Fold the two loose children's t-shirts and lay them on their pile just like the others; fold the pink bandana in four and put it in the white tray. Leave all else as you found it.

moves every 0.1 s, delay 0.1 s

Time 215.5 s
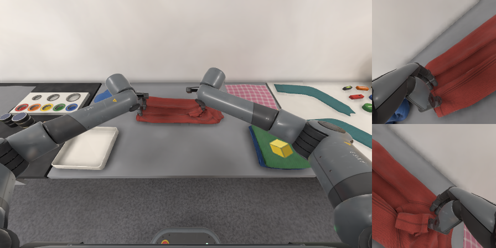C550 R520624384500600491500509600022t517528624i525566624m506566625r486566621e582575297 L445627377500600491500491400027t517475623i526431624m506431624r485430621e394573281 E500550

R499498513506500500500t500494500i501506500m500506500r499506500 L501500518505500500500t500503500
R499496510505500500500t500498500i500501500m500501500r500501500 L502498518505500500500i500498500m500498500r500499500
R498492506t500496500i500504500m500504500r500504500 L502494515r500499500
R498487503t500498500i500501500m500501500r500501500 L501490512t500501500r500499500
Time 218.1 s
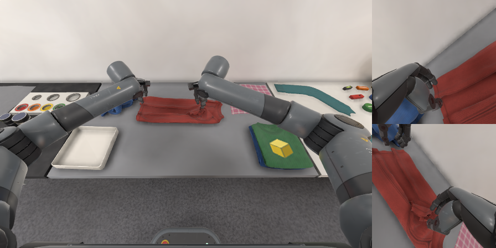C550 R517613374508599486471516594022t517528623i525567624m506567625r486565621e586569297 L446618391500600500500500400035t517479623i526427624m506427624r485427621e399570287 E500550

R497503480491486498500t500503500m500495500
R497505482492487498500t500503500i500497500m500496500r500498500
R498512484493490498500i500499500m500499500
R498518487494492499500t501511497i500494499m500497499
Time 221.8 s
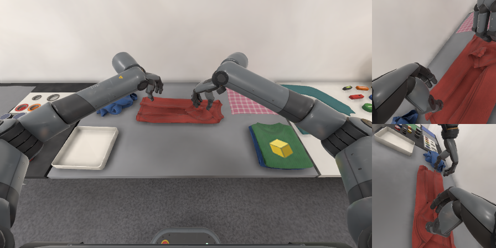C550 R519608367505600495415507552035t516521624i526572625m506573624r485573621e596567291 L464610386500600500458500409043t516483623i526424624m506423624r485423621e401567291 E500550

R516498483501490503500 L531495493500517500500t500502500i500498500m500498500r500498500
R515498483502490503500t500497500i500503500m500503500r500503500 L532496493500517499500
R514499484502490502500 L533498493499517499500t501502500i500498500m500498500r500498500e515496511
R512500485501491501500t500497500i500503500m500502500r500502500 L534498493500517500500m500499500e517495512
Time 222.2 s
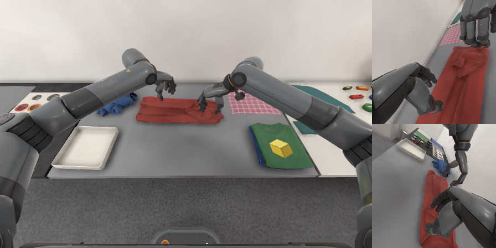C550 R526607359501600499408502539041t516519624i526575625m506576624r485576621e604567284 L478608383500600500436500423046t516485623i526422624m506421624r485421621e406566295 E500550

R511501486499492501500m500502500r500502500 L535500492500517500500t500502500m500499500
R510501486499493500500t500497500i500502500m500502500r500502500 L537501492500517500500r500499500
R510501486500493500500i500502500m500502500r500502500 L539501492500517500500i500499500m500499500r500499500
R510502486500493500500m500502500r500502500 L540501492500517500500t500501500m500499500
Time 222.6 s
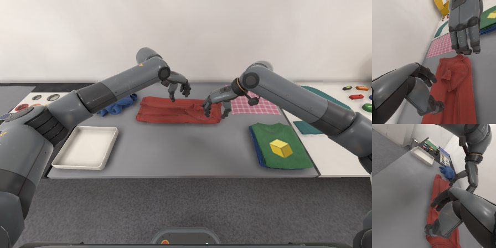C550 R531608353500600500404500527046t516516624i526578625m506578624r485578621e609567279 L494608380500600500418500443049t517486623i527420624m506420624r484420621e415565300 E500550

R509503486499492500500t501498500i500502500m500502500r500502500 L541502492500517500500t500502500i500498500m500498500r500498500
R508503488499492500500 L543503491500517500500
R507504488499492500500t500497500i500502500m500502500r500502500 L544504491500517500500
R507505488500493500500t500498500 L545505491500517500500m500499500
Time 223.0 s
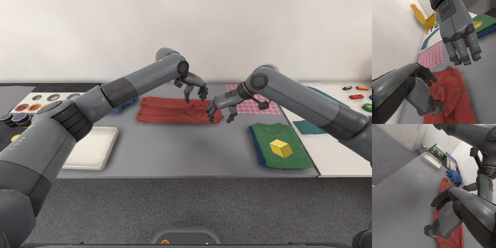C550 R535609347500600500401500516050t517514624i527580625m506581624r484580621e612566275 L512609376500600500406500466052t517488623i527419624m506419624r484418621e428565304 E500550

R506505489500493500500t500498500i500502500m500502500r500502500 L545505491500516499500t500501500i500499500m500499500r500499500
R504505491500493500500 L541505492500514499500
R502504493500495500500t500499500 L534505494501512500500
R502503495500496500500 L525505495501509500500
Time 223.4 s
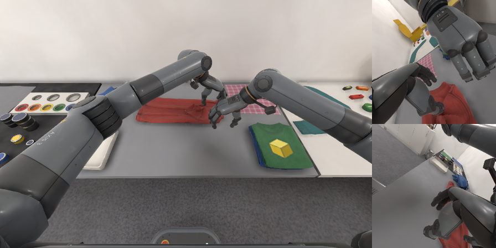C550 R537611342500600500400500505054t517511624i527582625m506582624r484582621e613567273 L531611372500600499401500490054t517489623i527418624m506418624r484417621e447563307 E500550

R501503497499497500500 L517503496500506500500
R500502498 L509501498500503500500
hold
hold
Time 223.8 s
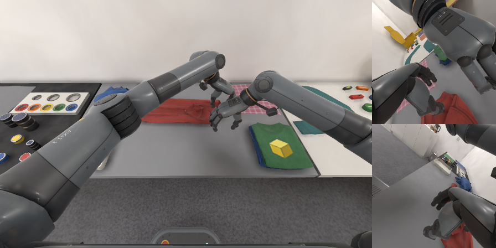C550 R538612341500600499400500500055t517511624i527582625m506583624r484582621e613567273 L539613371500600500400500500055t516489623i527418624m506417624r484417621e458561306 E500550

hold
hold
B501500500
B509500500
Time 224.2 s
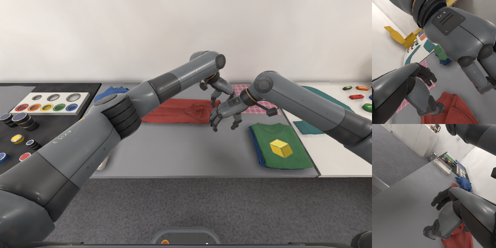C550 R538612340501600499400501500055t517511624i527582625m506583624r484582621e613567272 L539612371500600500400500500055t516489623i527418624m506417624r484417621e458561306 E500550

B524500500
R500501503500500500500 B538500498
B545500496
R500502503 B545500496
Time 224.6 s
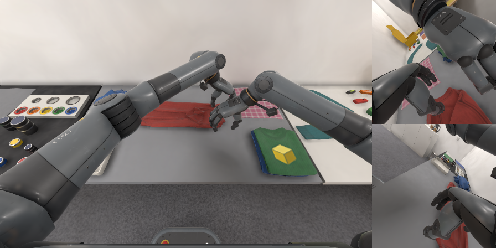C550 R538612341501600500400501500055t517511624i527582625m506583624r484582621e614567274 L539612371500600501400500500055t517489623i527418624m506417624r484417621e458561307 E500550

B536499497
B522499497
hold
hold
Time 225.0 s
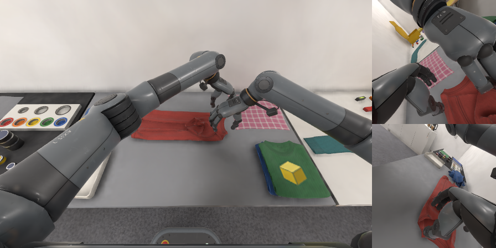C550 R538613340500600499400500500055t517511624i527582625m506583624r484582621e613567271 L539613370500600499400500500055t516489623i527418624m506417624r484417621e458561304 E500550

hold
hold
hold
hold
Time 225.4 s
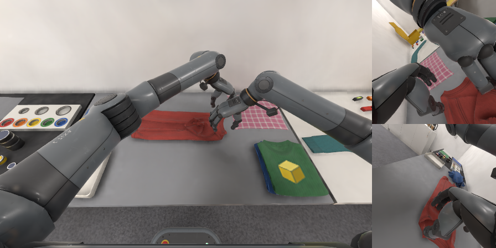C550 R538612341500600500400500500055t517511624i527582625m506583624r484582621e614567273 L539612371500600500400500500055t516489623i527418624m506417624r484417621e458561306 E500550

hold
hold
hold
hold
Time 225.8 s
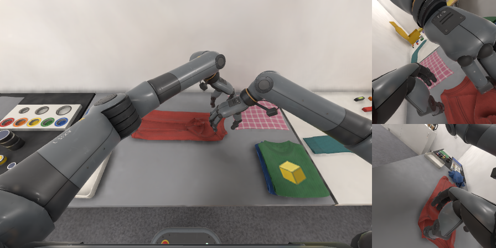C550 R538612341500600500400500500055t517511624i527582625m506583624r484582621e614567273 L539612371500600500400500500055t516489623i527418624m506417624r484417621e458561306 E500550

R500502500 L500502500 B500500500
R500508500e500508500 L500508500e500508500
R500516500e500517500 L500516500e500517500
R500520500e500521500 L500520500e500521500
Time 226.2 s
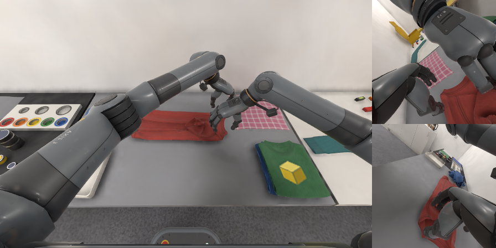C550 R538613341500600500400500500055t517511624i527582625m506583624r484582621e614567273 L539613371500600500400500500055t516489623i527418624m506417624r484417621e458561306 E500550

R500518501e500519500 L500518500e499519500
R500513500e500514500 L500513500e500513500
hold
hold
